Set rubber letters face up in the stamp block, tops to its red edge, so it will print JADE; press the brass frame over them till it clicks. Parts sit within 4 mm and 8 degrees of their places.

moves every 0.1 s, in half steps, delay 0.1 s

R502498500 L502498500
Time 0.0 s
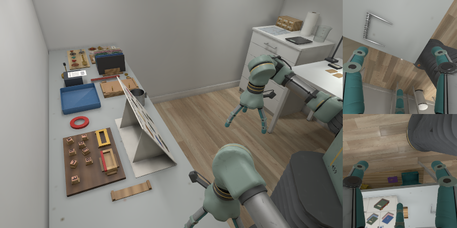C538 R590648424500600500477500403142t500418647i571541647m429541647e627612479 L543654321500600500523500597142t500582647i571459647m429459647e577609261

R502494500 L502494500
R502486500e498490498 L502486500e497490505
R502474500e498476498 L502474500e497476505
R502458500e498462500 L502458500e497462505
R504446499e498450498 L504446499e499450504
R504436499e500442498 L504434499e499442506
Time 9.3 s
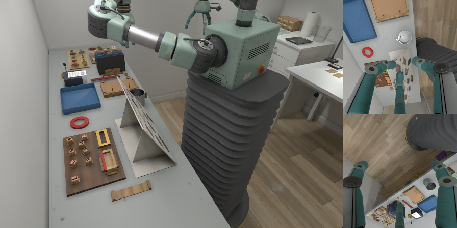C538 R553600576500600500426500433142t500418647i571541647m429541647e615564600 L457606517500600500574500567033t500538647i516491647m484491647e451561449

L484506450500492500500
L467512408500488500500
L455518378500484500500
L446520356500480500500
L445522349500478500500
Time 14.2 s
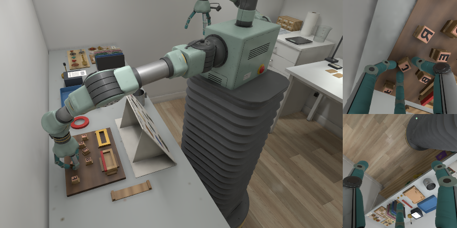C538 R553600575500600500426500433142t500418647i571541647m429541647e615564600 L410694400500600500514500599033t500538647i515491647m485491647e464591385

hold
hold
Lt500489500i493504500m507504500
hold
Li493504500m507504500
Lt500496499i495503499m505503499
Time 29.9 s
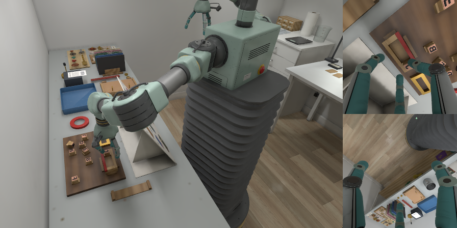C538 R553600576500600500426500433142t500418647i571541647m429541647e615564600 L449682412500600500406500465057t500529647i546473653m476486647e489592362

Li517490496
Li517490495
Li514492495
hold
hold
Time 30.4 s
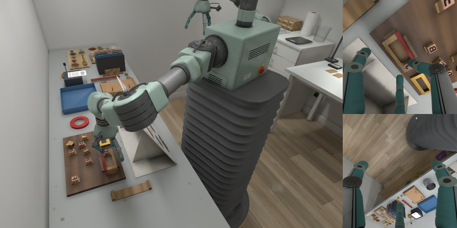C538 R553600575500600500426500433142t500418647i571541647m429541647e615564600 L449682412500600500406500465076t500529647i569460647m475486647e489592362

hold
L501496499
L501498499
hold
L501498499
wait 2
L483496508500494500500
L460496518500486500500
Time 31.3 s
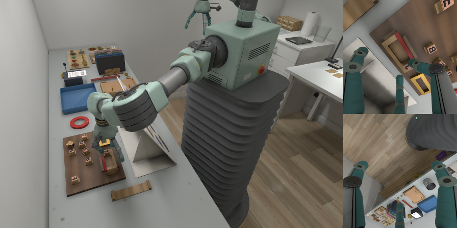C538 R553600575500600500426500433142t500418647i571541647m429541647e615564600 L447682412500600500407500464077t500529647i571459647m475486647e488592362

L424498535501472501500
L396498547500462503500
L375498556501454504500
L365496560501452504500
L363496561501450504500
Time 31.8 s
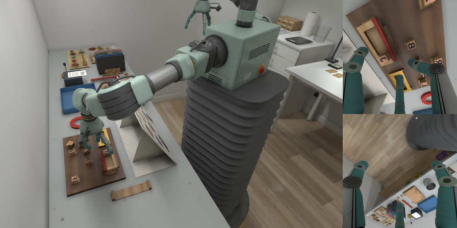C538 R553600576500600500426500433142t500418647i571541647m429541647e615564600 L424682422499600500421499439077t500529647i571459647m475486647e472591376

L368500560501452504500
L386514554501458504500
L408528545503468506500
L437536529500478506500
L461532517500488506500
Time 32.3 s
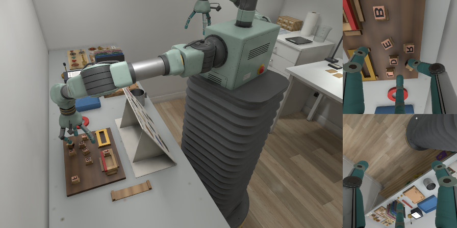C538 R553600576500600500426500433142t500418647i571541647m429541647e615564600 L404686431497600501438498422077t500529647i571459647m475486647e456590398

L483520508500494503500
hold
hold
L503498500
hold
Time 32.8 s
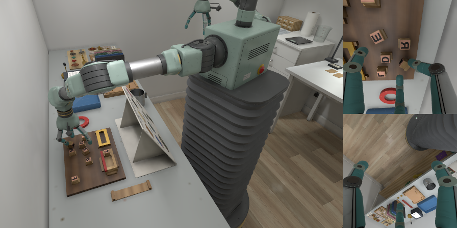C538 R553600575500600500426500433142t500418647i571541647m429541647e615564600 L401689432496600500440498420077t500529647i571459647m475486647e455592401

hold
L503510497
L503522494500502500500
L503534494
L503532497
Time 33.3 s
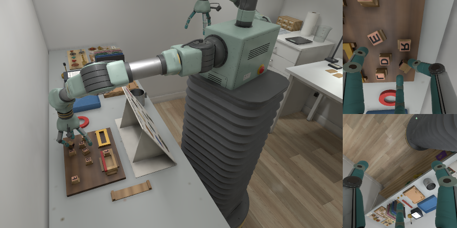C538 R553600576500600500426500433142t500418647i571541647m429541647e615564600 L401693432496600500440498420077t500529647i571459647m475486647e454593403

L503522500
hold
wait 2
L504496499
hold
hold
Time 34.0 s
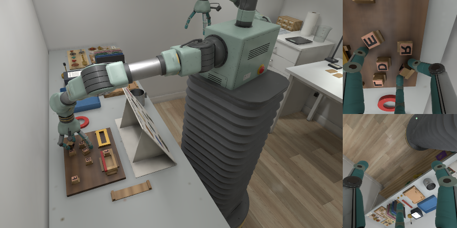C538 R553600576500600500426500433142t500418647i571541647m429541647e615564600 L401696432496600501439498421077t500529647i571459647m475486647e454595404

L504496499
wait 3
Lt500490500m508505500
hold
hold
Lt500498500
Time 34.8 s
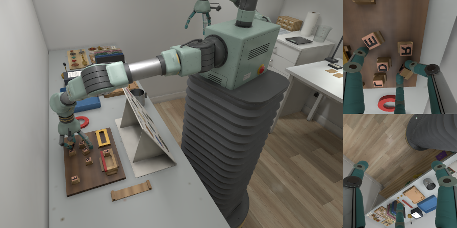C538 R553600576500600500426500433142t500418647i571541647m429541647e615564600 L401696432496600501439498421066t500520647i571459647m482489647e454595404

Lt500498500m504502499
Lm505503499
Lt500497499m506504498
Lt500496498m506505497
Lm505506497
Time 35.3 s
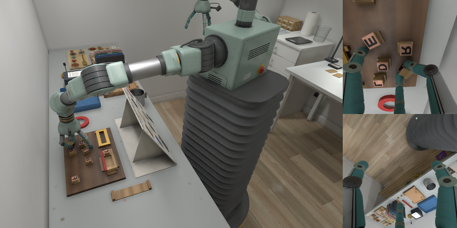C538 R553600576500600500426500433142t500418647i571541647m429541647e615564600 L401696432496600501439498421064t500520647i571459647m484489647e454595404

Lt500495497m504507496
hold
hold
hold
hold
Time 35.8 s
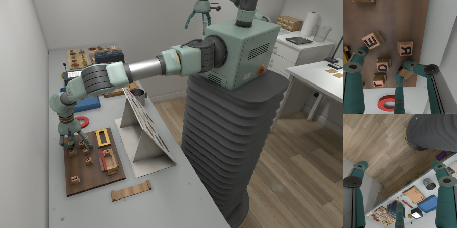C538 R553600576500600500426500433142t500418647i571541647m429541647e615564600 L401696432496600501439498421064t500519646i571459647m484490646e454595404

hold
L503490500
L503482500
L503472500
L503462500
L503458500
L504460499
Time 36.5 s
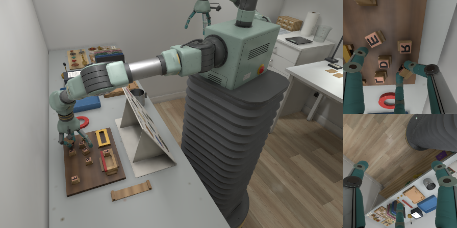C538 R553600576500600500426500433142t500418647i571541647m429541647e615564600 L401692432496600500439498421064t500519646i571459647m484490646e455592402

L504472499
L503482500
hold
hold
hold
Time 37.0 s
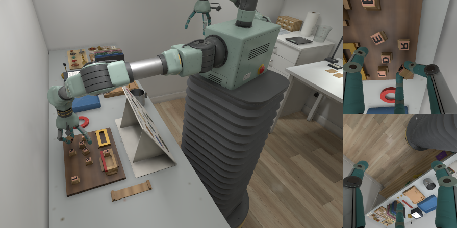C538 R553600575500600500426500433142t500418647i571541647m429541647e615564600 L401688432496600501439498421064t500519646i571459647m484490646e455591400

hold
hold
L503496500
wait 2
L509484495500498500500
L516472485500492500500
L528462477500476500500
L538466470500460500500
L548474469501440501500
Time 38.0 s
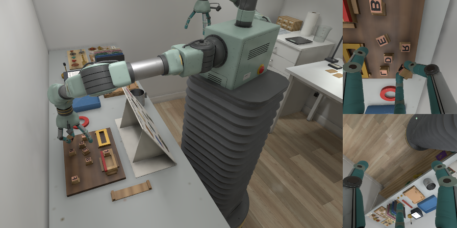C538 R553600576500600500426500433142t500418647i571541647m429541647e615564600 L404683429496600500448498415064t500519646i571459647m484490646e458590394

L554484467500424500500
L558492465500406500500
L554494464500394497500
L551496461506386492500
L544496456512380486500
